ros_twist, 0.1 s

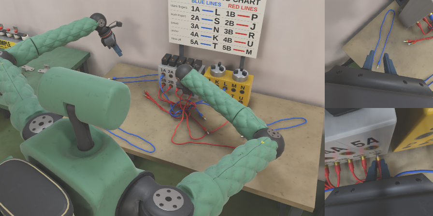R 846 202 57, 46 12 -88, 25 -97 0, 12. L 785 636 179, 32 -27 -91, -64 -77 0, 27. Base. Camera -256 -527 1076, 58 49 -65, 62 -78 -3

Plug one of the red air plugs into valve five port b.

right_twist: {linear: {x: 0.024, y: 0.006, z: -0.010}, angular: {x: 0.00, y: 0.00, z: 0.00}}
right_gripper: {position: 0.000}
left_twist: {linear: {x: 0.000, y: 0.000, z: 0.000}, angular: {x: 0.00, y: 0.00, z: 0.00}}
left_gripper: {position: 0.027}
cmd_vel: {linear: {x: 0.000, y: 0.000}, angular: {z: 0.00}}
